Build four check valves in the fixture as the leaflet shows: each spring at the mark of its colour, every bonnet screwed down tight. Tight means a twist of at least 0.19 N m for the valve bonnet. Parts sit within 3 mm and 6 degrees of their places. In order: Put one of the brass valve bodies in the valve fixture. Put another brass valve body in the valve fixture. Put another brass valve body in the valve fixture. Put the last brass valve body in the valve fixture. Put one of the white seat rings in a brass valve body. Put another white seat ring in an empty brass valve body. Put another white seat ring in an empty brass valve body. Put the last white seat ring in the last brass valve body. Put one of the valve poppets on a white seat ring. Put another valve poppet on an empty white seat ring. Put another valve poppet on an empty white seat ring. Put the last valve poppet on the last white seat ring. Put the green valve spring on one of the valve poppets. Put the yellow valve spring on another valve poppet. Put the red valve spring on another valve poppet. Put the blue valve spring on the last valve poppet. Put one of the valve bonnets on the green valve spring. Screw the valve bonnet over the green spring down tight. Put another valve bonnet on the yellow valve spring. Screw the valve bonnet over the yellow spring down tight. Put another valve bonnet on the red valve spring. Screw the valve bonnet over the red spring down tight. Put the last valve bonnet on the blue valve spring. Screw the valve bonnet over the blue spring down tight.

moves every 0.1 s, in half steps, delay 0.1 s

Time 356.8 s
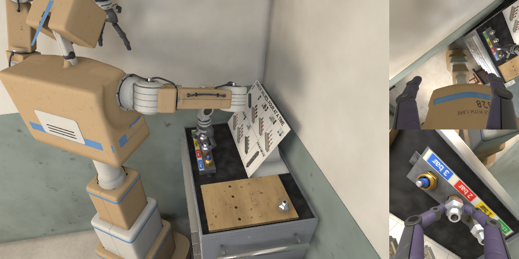C538 R499718489500600500432500573029t500477645i500523645e523624449 L407599526500600500591500458126t500575646i500426647e347537501

R496498498500558500500
R496498498500540500500
R496496498500520500500
R496496498500508500500
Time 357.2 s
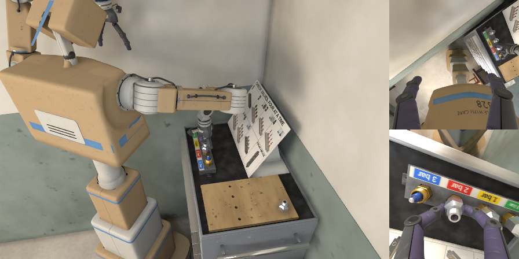C538 R499718489500600500461500592030t500477645i500524645e523625448 L407599526500600500591500458126t500575646i500426647e347537501

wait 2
Rt500518494i500474490
R496494498t500503499i500495499
Rt500498500i500501500
Rt500496500i500503500
Rt500493500i500505500
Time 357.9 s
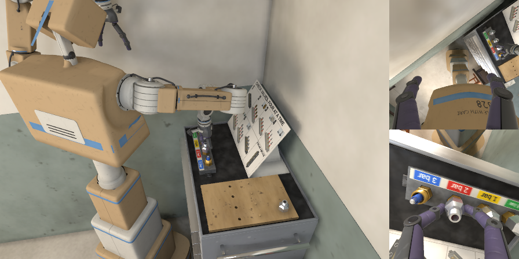C538 R499718489500600500462500593034t500475645i500526646e523625448 L407599526500600500591500458126t500575646i500426647e347537501

Rt500492500i500506500
Rt500495500
R497494500i500502501
R497476500e504482505
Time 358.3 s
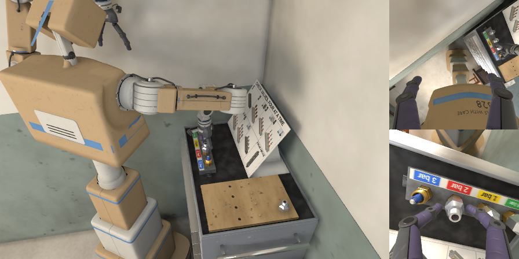C538 R499718489500600500463500593047t500468645i500532646e523625448 L407599526500600500591500458126t500575646i500426647e348537501

R499454496t500500501e508464501
R511438482500492500500e515448484
R530436463500484500500e521440457
R549452439498480501500e520452430
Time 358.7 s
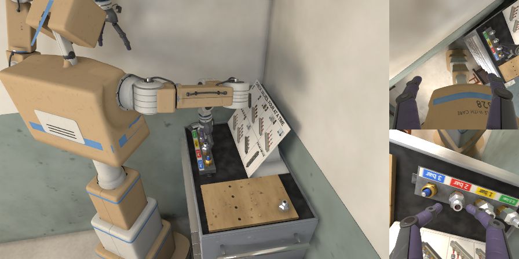C538 R501708487500600501460499591047t500468646i500532647e525619447 L407599527500600500591500458126t500575646i500426647e347537501

R563472423498478501500
R570486416497476500500
R571490415499474498500
R570492416500474500500
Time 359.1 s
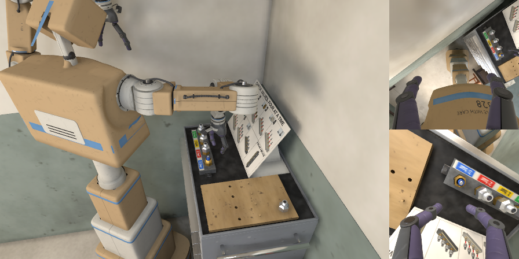C538 R515703471500600500445500584047t500468646i500532647e528611428 L407599526500600500591500458126t500575646i500426647e348537501

R570494416500476500500
R570494416499476498500
R571496415499474498500
R571498415499474498500
